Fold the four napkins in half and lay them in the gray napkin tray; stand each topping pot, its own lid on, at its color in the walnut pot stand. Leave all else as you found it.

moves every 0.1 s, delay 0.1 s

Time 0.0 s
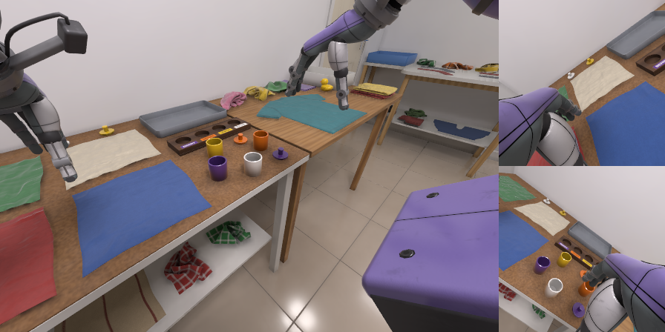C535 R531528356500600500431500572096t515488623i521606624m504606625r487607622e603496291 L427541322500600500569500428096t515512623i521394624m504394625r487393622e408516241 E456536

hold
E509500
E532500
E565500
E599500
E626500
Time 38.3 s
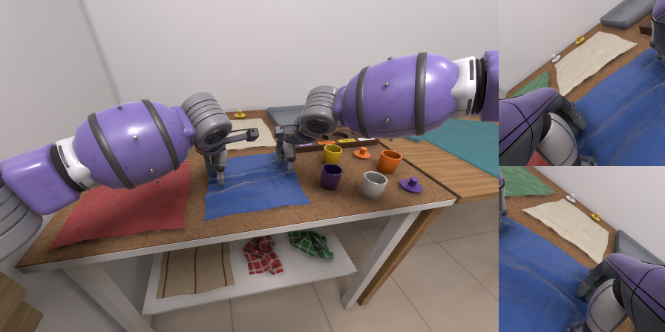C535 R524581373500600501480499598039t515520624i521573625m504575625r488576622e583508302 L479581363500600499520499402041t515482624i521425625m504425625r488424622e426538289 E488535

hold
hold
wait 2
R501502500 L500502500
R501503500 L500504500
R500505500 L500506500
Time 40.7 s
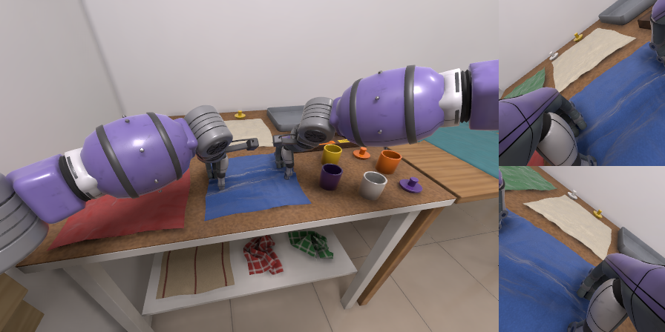C535 R524586374500600501480499598035t514520624i521570625m504569625r488570622e582511303 L480586363500600500520500402037t515480625i521426626m504430625r488430622e427542290 E488535

Ri500497500m500495500r500494500 Lt500493500i500501500m500505500r500505500
Rt501501500i500497501m500495500r500494500 Lt500493500m500506500r500505500
Ri500497501m500495500r500494500 Lt500492499m500501499r500505500
Ri500496500m500494500r500494500 Lt500491499r500505500
Ri500493500m500494500r500494500 Lt500495499i500501500m500501500r500503500
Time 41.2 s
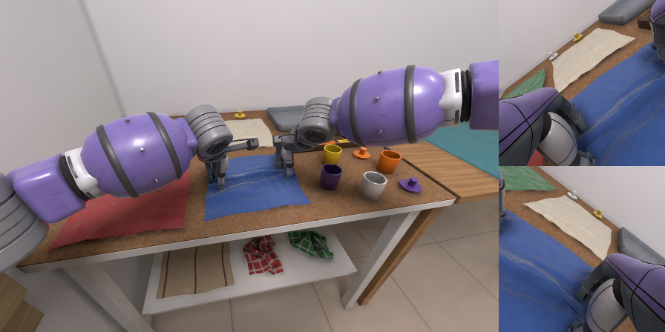C535 R524586374500600501480499598031t514519625i521566626m504564626r488561622e582511303 L480586363500600500520500402032t514477625i521427626m504433625r488438622e427542290 E488535

Rm500496500r500494500 Lt502481495i500510498m500506499r500498500
Ri500494500m500499499r500494500 Lt504468488i500518495m500510497
Ri500493500r500494500 Lt505462483i499524493m500512496
Ri500493500r500494500 Lt503475488r500500499
Rr500495499 Lt502484492i499515496m501507498r500502500
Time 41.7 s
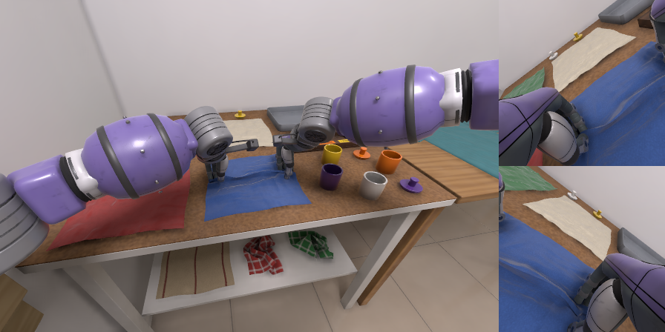C535 R524586374500600501480499598025t514519625i521558627m504561625r488551622e582511303 L480587363500600500520500402000t517451618i521437623m504441623r488437622e427542289 E488535

Rt502518497i500489496m500495499r500501499 Lt502483491i500516495m501509497r500503500
Rt503533490i499482491m501490496 Lt502482490i500517494r500503500
Rt504541483i498475487m501487495r500502500 Lt502480489i499518493m500510496r500503500
Rt504533485i498482491m501490496r500499500 Li499519493r500503500
Ri498481491m500493498r500498500
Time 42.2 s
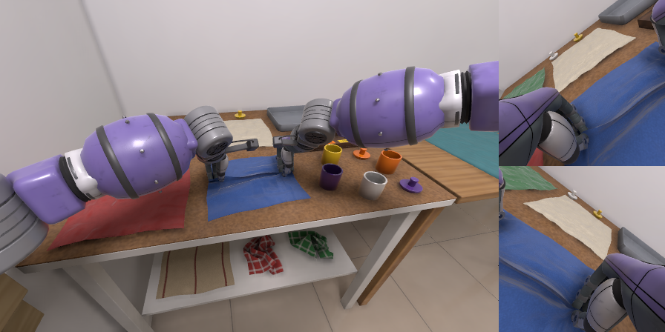C535 R524586374500600501480499598000t516535622i521548623m505552622r488551621e582511303 L480586363500600500520500402000t517451619i520437624m504442624r488441621e427542289 E488535

Rt504531486i498480491m500493498r500497500 Lm501510496
Rt504533485i498479490m500493498 Lt502479488r500501500
Rt504534484i497478489m500492498 Lm501510496
Rt505535483i497477488m501491497 Li498520492m500511495r500501500
Rt505536482m501491496
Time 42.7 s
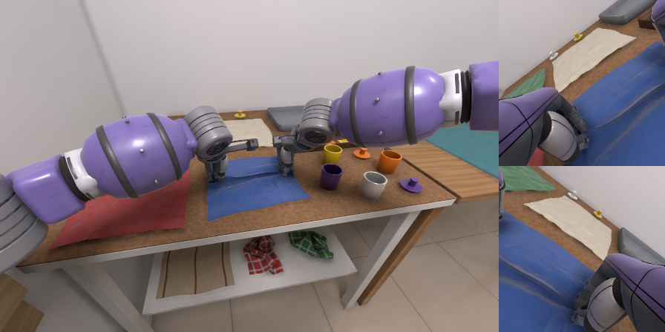C535 R524586374499600501480499598000t515534623i521547625m504548623r488547621e582511303 L480586363500600500520500402000t518451619i522438625m505443625r488444621e427542289 E488535

Rt505538482m501491496 Lr500501500
Lt503478487
Li501521492
Rt504538481
hold
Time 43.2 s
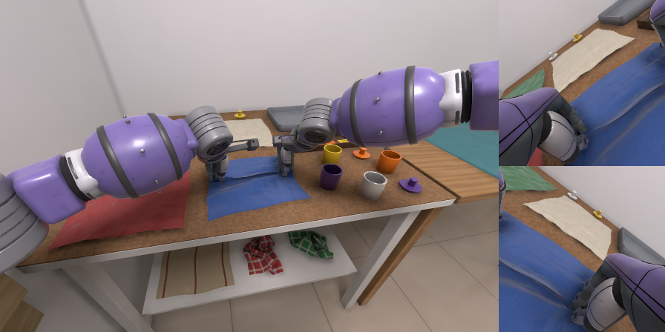C535 R524586374499600501480499598000t516534624i522548625m507546623r488547621e582511303 L480586363500600500520500402000t517451619i520438625m504443624r488445621e427542289 E488535

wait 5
R501503501 L500503500
R501501501 L500500500
R501497501 L500497500e499495500
R500493500 L500493500t502477487r500501500e500493501
R500491500 L500490500m501510496e500493501
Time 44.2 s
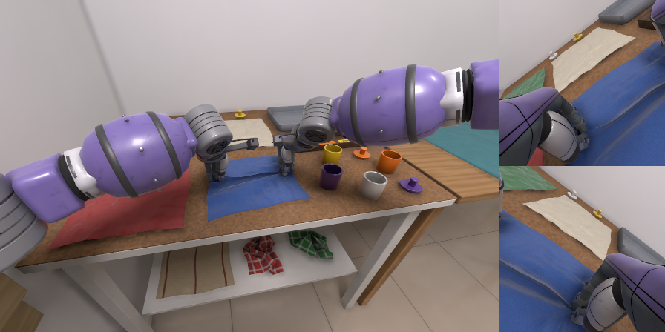C535 R524586374500600501480499598000t516535624i522548625m507546623r488547621e582510303 L480586363500600500520500402000t518451619i521438625m504445624r488445621e427541289 E488535

R500490500 L500490500e501495501
R500490500 L500491500i499522491e500495500
R500490500 L500491500t502477486m501510495
R500493500 L500493500r500501500
R500495500 L500495500m501510495
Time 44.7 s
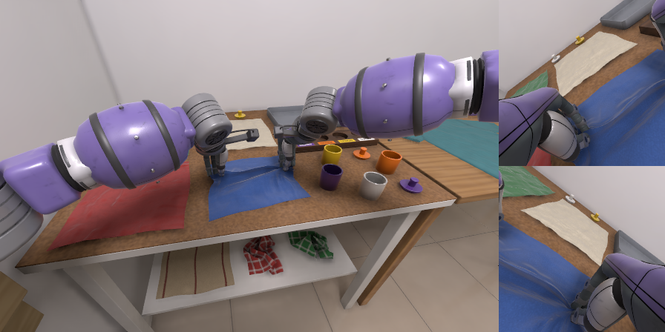C535 R524581374500600501480499598000t516535624i522548625m507546623r488547621e583508302 L480581363500600499520499402000t520450620i524437625m504446625r488446621e427538289 E488535

L500497501i496522491
hold
L500500500
hold
hold
R500502500 L500503500t501476486
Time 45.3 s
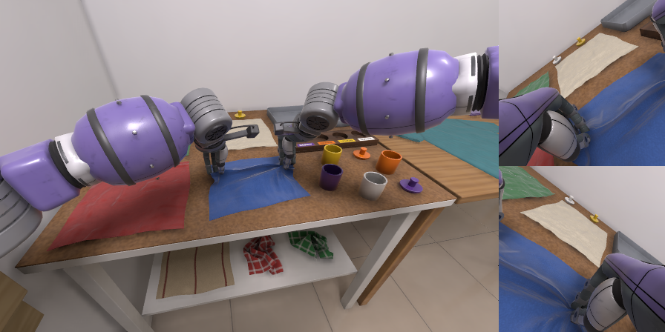C535 R524579374500600501480499598000t516535624i522548625m507546623r488547621e583508301 L480579363500600499520499402000t519450620i522437625m505446624r488447621e427537290 E488535

R500504500 L500506500
R500507500 L500509500499500500500i498523491
R500508500 L500510500
R500509500 L500512500499500500500m500510495r500501500
R500509500 L500512500i496524490
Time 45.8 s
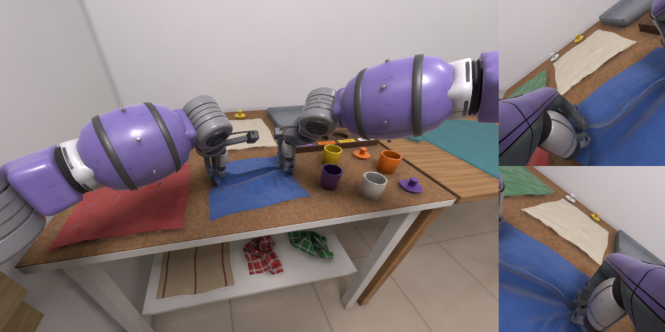C535 R524582374500600501480499598000t516535624i522548625m507546623r488547621e583509302 L480583363500600499520499402000t521450620i524437626m505449623r488447621e427539290 E488535

R500507500 L500510500499500500500t500477486
R500506500 L500507500r500501500
L500504500t502479487
hold
hold
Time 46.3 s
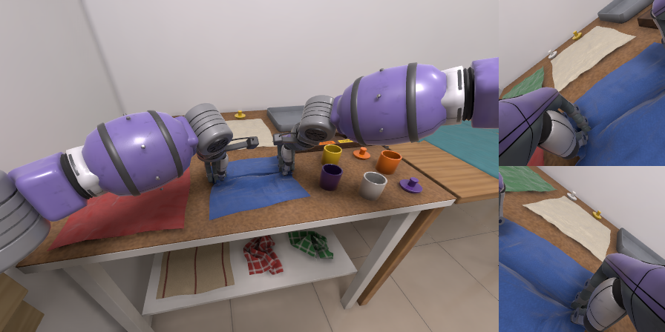C535 R524585374500600501480499598000t516535624i522548625m507546623r488547621e582510303 L480586363500600498520498402000t518446619i525438626m504453621r488448621e427541290 E488535

Lt501484490i495520492m500501500r500498501
Lt499504500i496506497m500488503r500490501
L500504500499500500500t497529506i496491500m499475504r500479501
L499504500t498536506i497485500m499470504r500482500
Lt497541506i497483500m500470504r500490499
Lt499526501i498483501r500492499
Lt499517499i499485500m501490501
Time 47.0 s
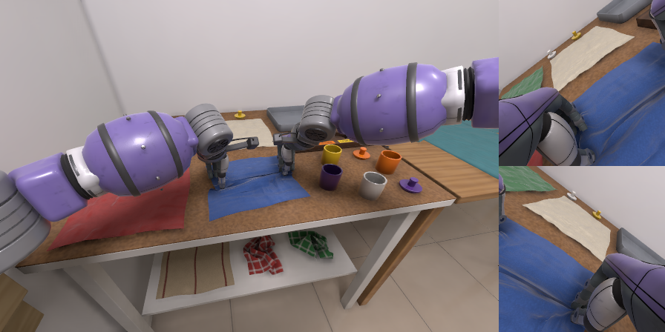C535 R524585374500600501480499598000t516535624i522548625m507546623r488547621e582510303 L480586363501600498520498402034t516478624i521430624m504427624r488428622e427541290 E488535

hold
Lt499504499i500490500m500495501
Lt500490500i500502501m500499501r500504500
Lt501473498i500513500m500504500r500504500
Lt503461492i500521497m500508499
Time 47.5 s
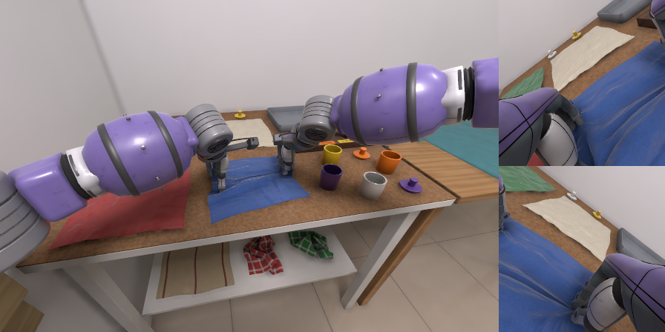C535 R524585374500600501480499598000t516535624i522548625m507546623r488547621e582510303 L480586363500600498520498402056t515492624i520420625m505422624r487423622e427541290 E488535

Lt503465490i500523495m500510498r500502500
Lt501483495i500517496m500509498r500506500
Lt499502502i500504500m500507500r500509500
Lt499510505i500499502r500508500
Lt499511505r500506500
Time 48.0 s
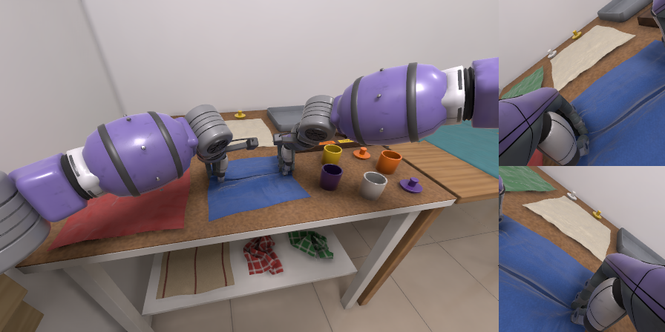C535 R524585374500600501480499598000t516535624i522548625m507546623r488547621e582510303 L479587363500600498520498402003t517455617i520440622m505432623r487432622e427541289 E488535

Lt499509503m499503501r500505500
Lt499506502i501498501
Lt499505501i501497501
Lt500504501
Lt500503501i500498501m500502501r500501500
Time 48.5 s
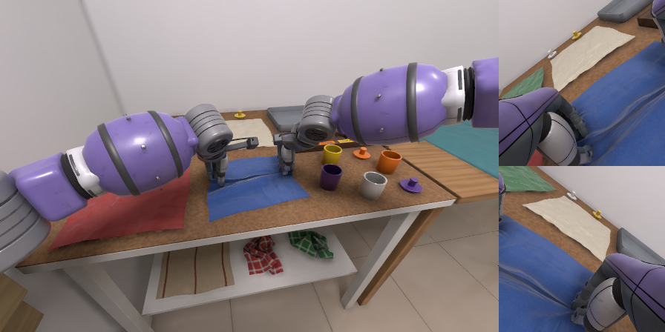C535 R524585374500600501480499598000t516535624i522548625m507546623r488547621e582510303 L480586363500600498520498402017t515467623i521439624m504433624r487439622e427541289 E488535

Lt500503501
Li500498501
hold
hold
Lt498515500
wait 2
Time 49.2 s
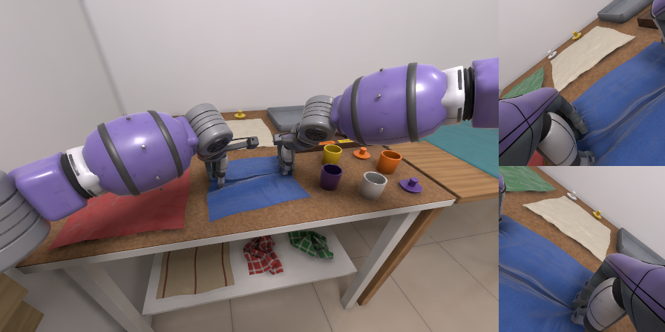C535 R524585374500600501480499598000t516535624i522548625m507546623r488547621e582510303 L480586363500600498520498402028t514478624i521437625m504433625r488440622e428541290 E488535

hold
hold
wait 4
L500504499500500500500
L500504499502500500500
L500504498503500500500
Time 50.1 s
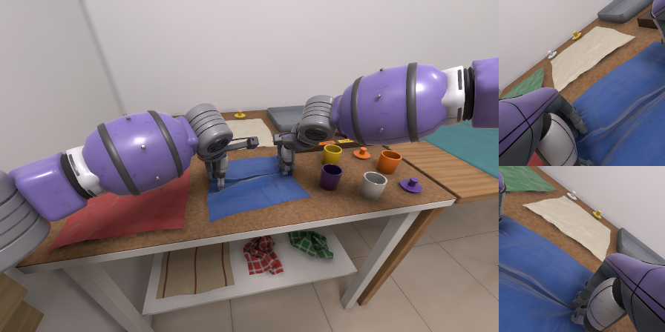C535 R524585374500600501480499598000t516535624i522548625m507546623r488547621e582510303 L480586363500600498520498402036t513486624i521437625m504433625r488440622e427541289 E488535

L500504498502500500500
hold
Lt500501501
Lt500502501
hold
Lt502495500i500502500m500503500r500503500
L500504499501500501500t502491500i500504500m500505500r500505500
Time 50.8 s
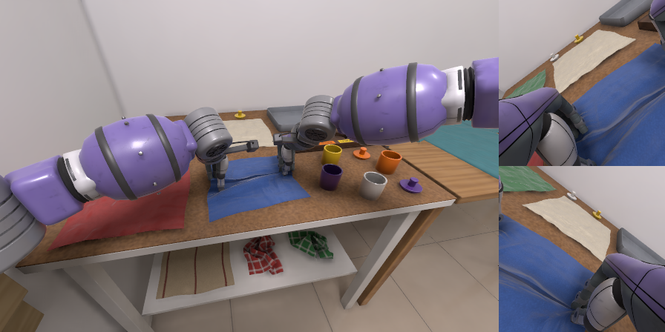C535 R524585374500600501480499598000t516535624i522548625m507546623r488547621e582510303 L480586363500600502520502402035t513485624i521436625m504434625r488440622e426542289 E488535

L500504499502500501500i500505500m500506500r500505500
Lt502491500i500505500m500506500r500506500
L499505501t502490500i500505500m500506500r500506500
Lt502490500i500505500m500506500r500506500
Lt502488499i500505500m500506499r500505500
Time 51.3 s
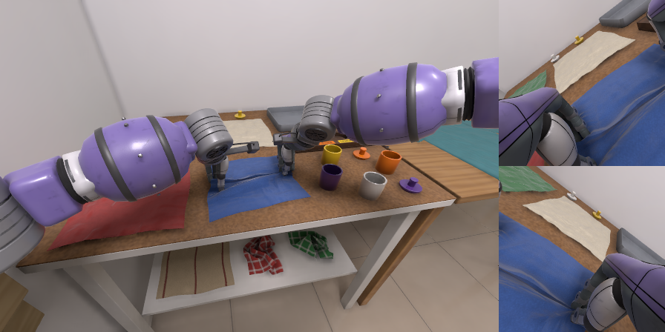C535 R524585374500600501480499598000t516535624i522548625m507546623r488547621e582510303 L480586363500600503519503402026t513483625i521443625m504441626r487448622e426542289 E488535

Lt502486499i500505500m500506499
Li500505500m500506500
Lt502485499i500506499m500505500
Lt502485499m500505500
Lt501485499
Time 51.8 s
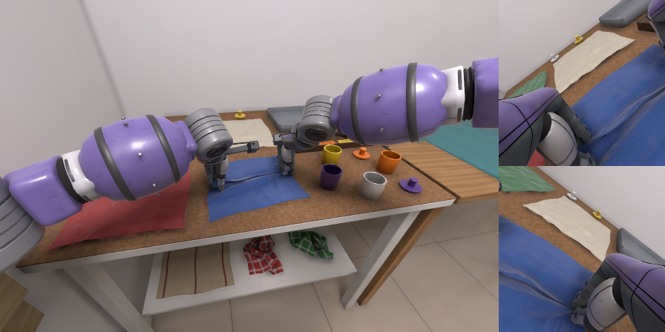C535 R524585374500600501480499598000t516535624i522548625m507546623r488547621e582510303 L480586363500600502519502402013t514479626i521450626m504450626r487453622e426542289 E488535

Lt501485499
Lt501485499i500501500
Lt501485498
Lt501485498
Lt501485498
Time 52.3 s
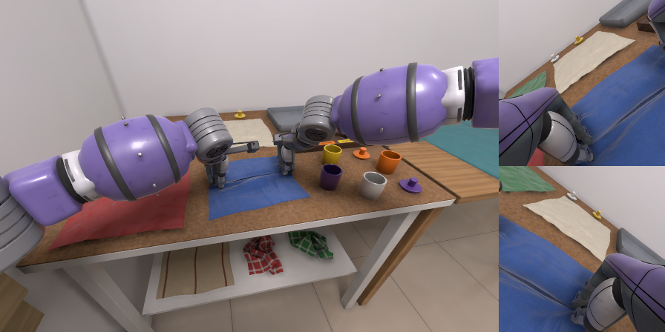C535 R524585374500600501480499598000t516535624i522548625m507546623r488547621e582510303 L480586363500600503519503402000t514469626i521453625m504453626r487453622e426542289 E488535

Lt502482495i499503499m501503498
Lt504467487i498512495m501507496
Lt506455477i497520490m502511493
Lt506453475i498521489m502512493
hold
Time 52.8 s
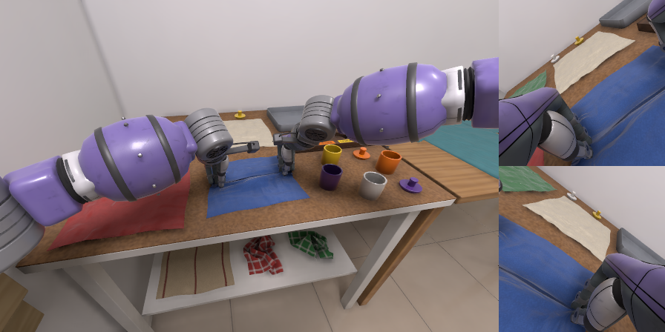C535 R524585374500600501480499598000t516535624i522548625m507546623r488547621e582510303 L480586363500600503519503402000t514465626i520453624m503453625r487453622e426542289 E488535

Li497521489m503510494
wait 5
R500499501 L499504501
R500497501 L499501501
R500495501 L499497501
R500493500 L499494501
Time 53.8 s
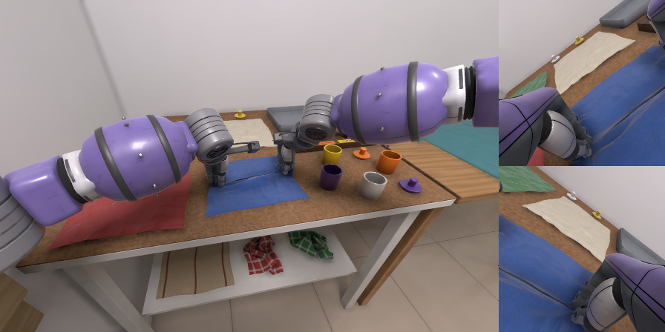C535 R524584374500600501480499598000t516535624i522548625m507546623r488547621e582510303 L480586363499600503520503402000t513463626i521454624m503454625r487453622e426542289 E488535

R500491500 L499491500e499493501
R500491500 L500489500e499491501
R500492500 L500488500
R500492500 L500489500
R500494501 L500491500
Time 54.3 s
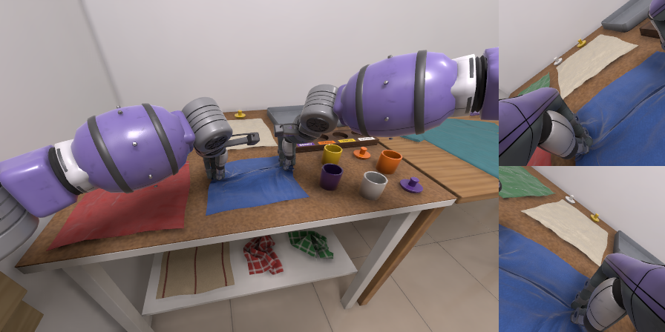C535 R524580374500600501480499598000t516535624i522548625m507546623r488547621e583508302 L480581363499600503520503402000t512458624i521455624m502452626r487453622e426538289 E488535

R500496500 L500494500
R500498500
hold
hold
R500497500 L500497500
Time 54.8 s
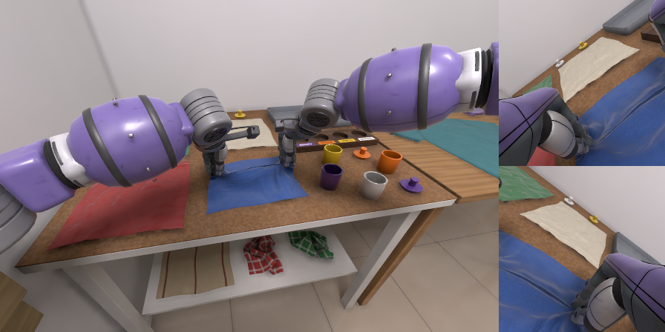C535 R524578374500600501480499598000t516535624i522548625m507546623r488547621e583507301 L479578363499600503520503402000t512458624i521455624m502452626r487453622e426537289 E488535

R500493500 L500493500
R500488500 L500488500501500500500
R500485500501500500500 L500484500
R501481499 L499480500
R501478499 L499478501
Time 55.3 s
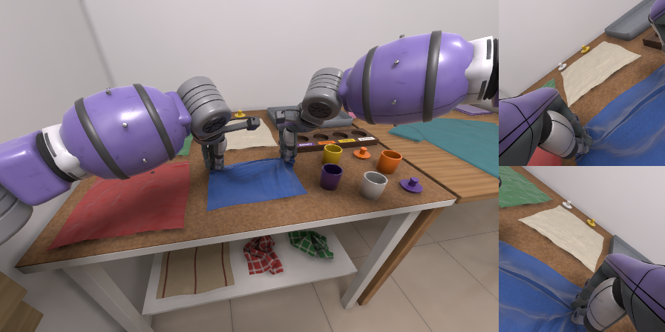C535 R524572374500600502480498598000t516535624i522548625m507546623r488547621e583505300 L479572363499600504520504402000t512458624i521455624m502452626r487453622e426535289 E488535

R500476500 L500477501
R500477500501500500500 L500477501e501485500
R500477500 L500477501501500500500
R500479500 L499478501
R500479502501500501500 L499479503501500501500
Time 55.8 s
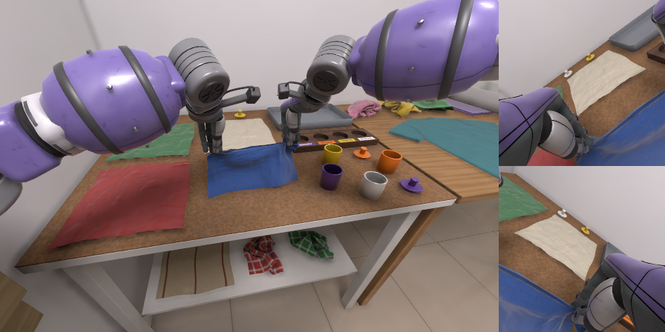C535 R525560374500600503480497598000t516535624i522548625m507546623r488547621e584500298 L479560363499600505520505402000t512458624i521455624m502452626r487453622e426528290 E488535

R499479504502500501500 L499479505
R499479507502500500500 L499479508501500500500
R498480508 L498480510501500500500
R498481510502500500500e495498502 L497481512502500500500
R498482511e495500503 L497482512
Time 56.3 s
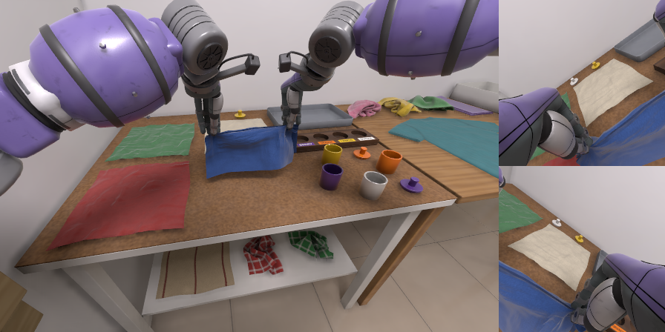C535 R524549377499600505480495598000t516535624i522548625m507546623r488547621e583497297 L479549367499600506520506402000t512458624i521455624m502452626r487453622e430523290 E488535

R498485511502500500500 L498485512
R498488510 L498488510501500501500
R499491508 L498491508
R499494505501500501500 L499494506
L499497503
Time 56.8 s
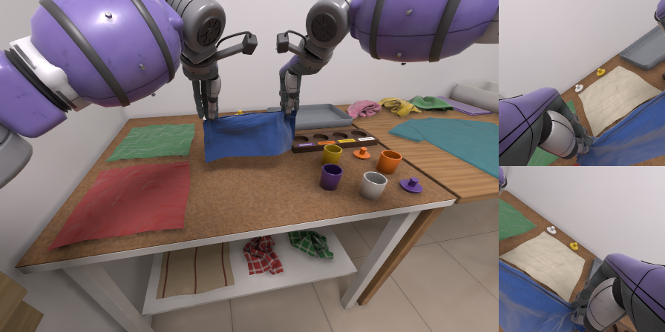C535 R523542382499600508480492598000t516535624i522548625m507546623r488547621e579497298 L477542373498600508520508402000t512458624i521455624m502452626r487453622e434519291 E488535

R500499501
hold
hold
hold
hold
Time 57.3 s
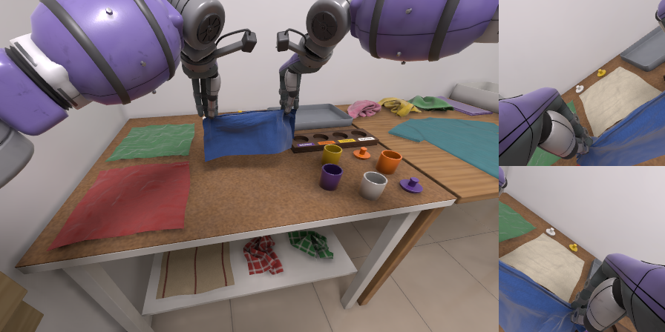C535 R523542382498600508480491598000t516535624i522548625m507546624r488547621e579497298 L477542373498600508520508402000t512458624i521455624m502452626r487453622e434518291 E488535

hold
hold
B503497500
B507493500
B511488500
L501501502 B514484500
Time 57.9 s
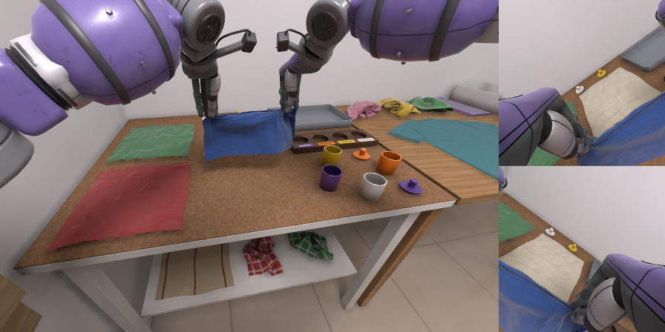C535 R523542382498600509480491598000t516535624i522548625m507546624r488547621e580497299 L477542373498600508520509402000t512458624i521455624m502452626r487453622e435518291 E488535

B517481500
B521478500
B524475500
B526472500
B529469500
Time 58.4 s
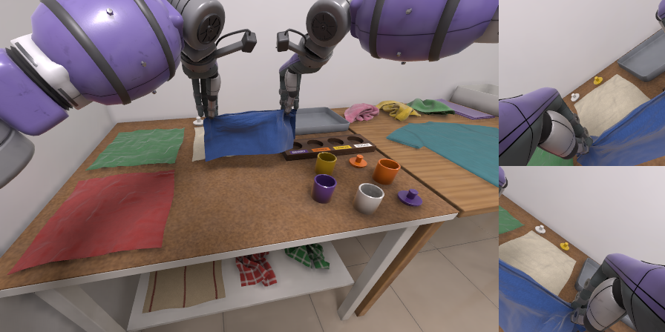C535 R523542382498600509480491598000t516535624i522548625m507546624r488547621e579497298 L477542373498600508520509402000t512458624i521455624m502452626r487453622e435518291 E488535

B531466500
B533464500
B534464499
B536462499
B536461500
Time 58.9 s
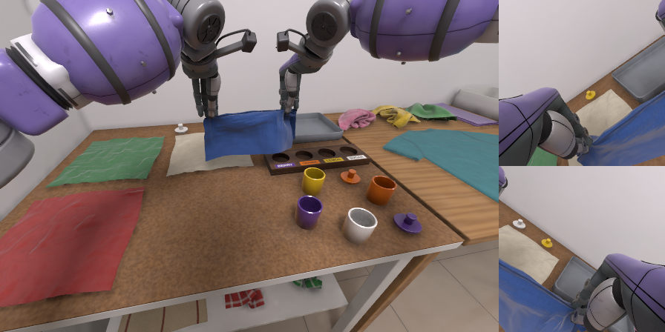C535 R523542382498600508480491598000t516535624i522548625m507546624r488547621e579497298 L477542373498600508520508402000t512458624i521455624m502452626r487453622e434518291 E488535

B536461500
B536461500
B536462500
B535463500
B534464500
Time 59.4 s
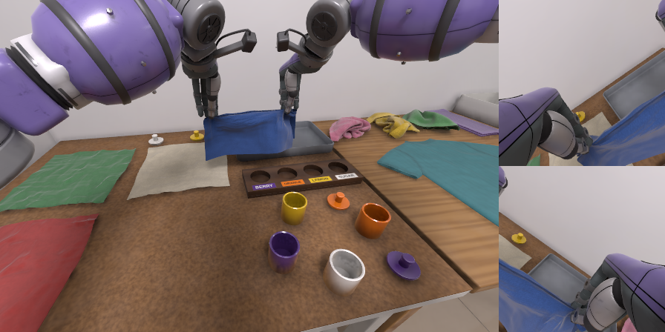C535 R523542382498600508480491598000t516535624i522548625m507546624r488547621e579497298 L477542373498600508520508402000t512458624i521455624m502452626r487453622e435518291 E488535

B533465500
B531467500
B529469499
B526471499
B523475500
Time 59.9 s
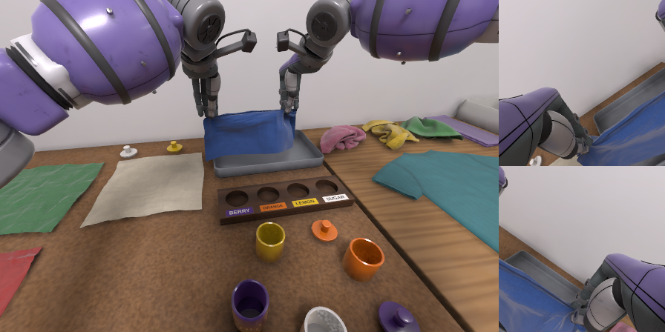C535 R523542382498600508480491598000t516535624i522548625m507546624r488547621e579497298 L477542373498600508520508402000t512458624i521455624m502452626r487453622e434518291 E488535

B520478500
B517482500
B514485500
B510489500
B507492500
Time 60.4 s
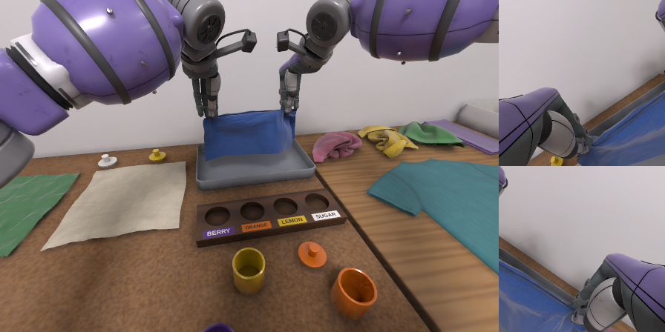C535 R523542382498600508480491598000t516535624i522548625m507546624r488547621e579497298 L477542373498600508520508402000t512458624i521455624m502452626r487453622e434518291 E488535

hold
hold
hold
hold
hold
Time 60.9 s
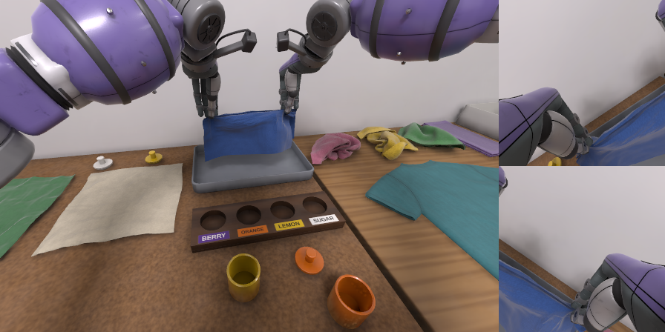C535 R523542382498600508480491598000t516535624i522548625m507546624r488547621e579497298 L477542373498600508520508402000t512458624i521455624m502452626r487453622e435518291 E488535

hold
hold
hold
hold
hold
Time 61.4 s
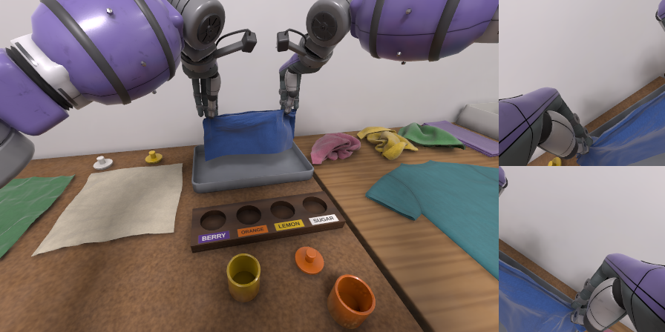C535 R523542382498600508480491598000t516535624i522548625m507546624r488547621e579497298 L477542373498600508520508402000t512458624i521455624m502452626r487453622e435518291 E488535

hold
hold
hold
hold
hold
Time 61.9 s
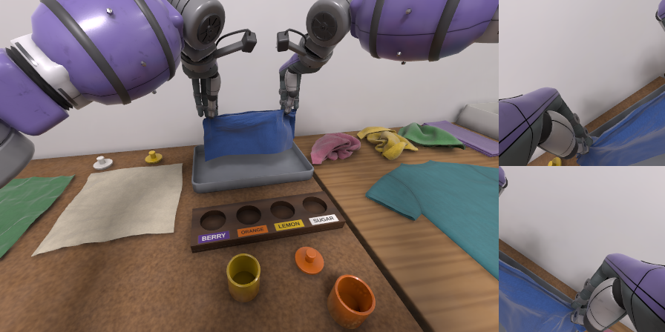C535 R523542382498600508480491598000t516535624i522548625m507546624r488547621e579497298 L477542373498600508520508402000t512458624i521455624m502452626r487453622e435518291 E488535

hold
R500500501501500500500 L500500501501500500500
R499500502 L499500502
R499500502502500501500 L499500503502500501500
R499500503503500501500 L499500503503500501500
R499500504503500501500 L499500504503500501500
R498500505504500500500 L498501505504500500500
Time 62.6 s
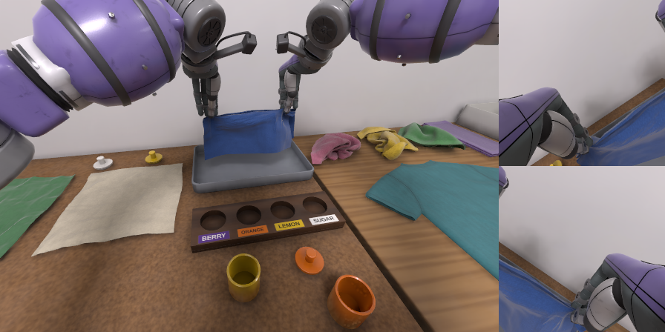C535 R523542384497599511481488597000t516535624i522548625m507546624r488547621e580497298 L477542374497599511519512403000t511458624i521455624m502452626r487453622e434519291 E488535

R498501505504500500500 L497501506504500500500
R498501506505500501500 L497501506505500501500
R498502507505500501500 L498501507505500501500
R498502508506501501500 L498502508506500501500
R498502509507501501500 L497502509507500501500
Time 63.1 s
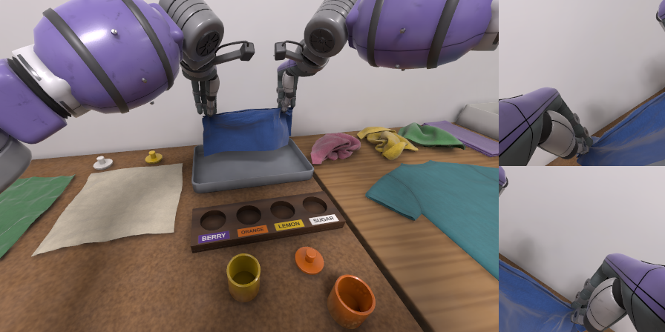C535 R521542387496598519481480596000t516535624i522548625m507546624r488547621e579497299 L476542378496598519519519404000t511458624i521455624m502452626r487453622e433520291 E488535

R497503510507500502500 L497502510507500501500
R497503511507500502500 L497503511507500502500t508467480
R497504512507500501500e501510504 L497504512507500502500
R497504512508500501500e501513506 L497505512508501501500
R498505513507500502500e500513506 L497505513507501501500t503505502i500493502m502498499r500496500
